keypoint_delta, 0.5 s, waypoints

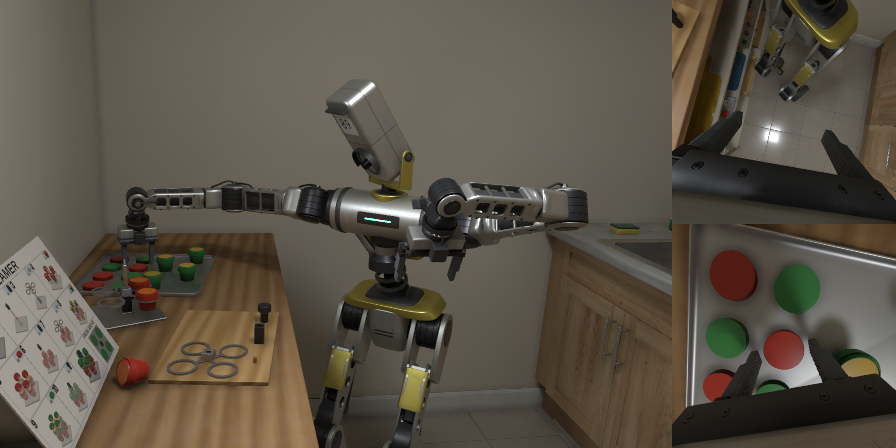R -594 575 1718, -7 99 15, 88 -1 47, 66. L 210 402 1187, -7 91 42, 99 0 17, 110. Base. Camera 607, 1 24 97, 100 -4 0

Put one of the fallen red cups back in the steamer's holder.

R500514500500499500500499500 L499500500500500500500499500 B500500500
